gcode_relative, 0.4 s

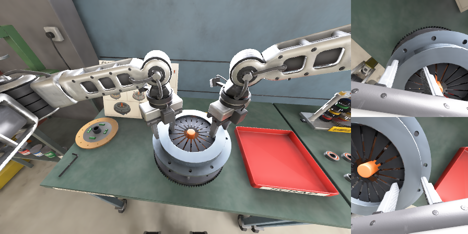R 373 -147 179, 1 1 -100, 54 -84 0, 48. L 369 38 176, -4 -1 -100, 52 -85 -1, 49. Base. Head 0 45. Camera 123 0 490, 71 0 -71, 0 -100 0

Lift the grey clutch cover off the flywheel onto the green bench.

T1 G91 G1 X-8.7 Y44.7 Z44.3 A0.0 B-0.1 C0.4 S38.4
T2 G91 G1 X-8.4 Y44.7 Z44.3 A0.0 B0.0 C0.0 S38.9
